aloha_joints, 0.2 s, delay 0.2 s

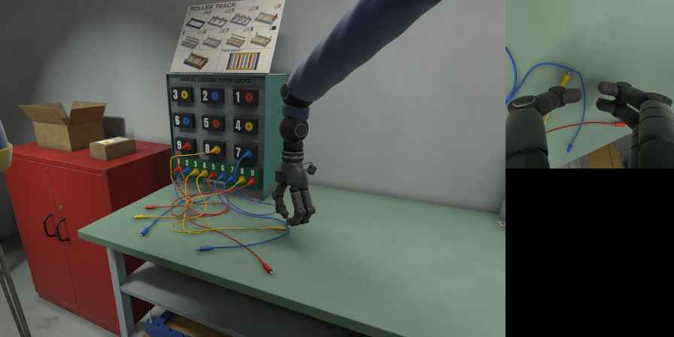R joints 87 51 -117 100 -65 -5 -94, 693 -390 61, -5 -2 -100, -61 -79 5, 23, tips 0 -24 159, 15 22 160, -15 22 160. Torso joints 856. Base. Camera -42 -608 464, 86 40 -31, 42 -91 1
[1.524, 0.890, -2.038, 1.740, -1.128, -0.090, -1.644, 0.15, 0.000, -0.024, 0.159, 0.015, 0.022, 0.160, -0.015, 0.022, 0.160, 0.856, 0.000, 0.000, 0.000]

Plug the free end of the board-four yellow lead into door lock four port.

[1.476, 0.879, -1.957, 1.752, -1.178, -0.142, -0.934, 0.15, 0.000, -0.023, 0.159, 0.015, 0.021, 0.160, -0.015, 0.021, 0.160, 0.854, 0.000, 0.000, 0.000]
